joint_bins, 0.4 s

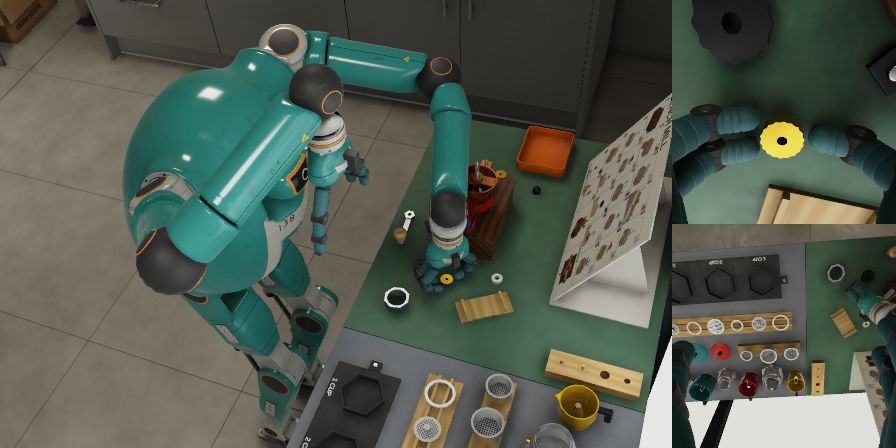R joints 133 73 -71 96 127 -115 -27, 375 -206 471, 1 0 -100, 0 100 0, 126, tips 0 -75 146, 12 74 147, -12 74 147. L joints 90 36 -85 90 -97 74 119, 461 36 1, -2 -2 -100, 71 71 -3, 31, tips 0 25 129, 12 -23 130, -12 -23 131. Torso joints 461. Base. Camera 789 -893 1352, -35 56 -75, 91 40 -12

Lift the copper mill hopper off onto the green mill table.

128 128 128 128 128 128 128 255 128 128 128 128 128 128 128 128 128 131 130 130 131 131 131 129 98 128 136 130 128 118 132 128 118 132 128 128 128 128
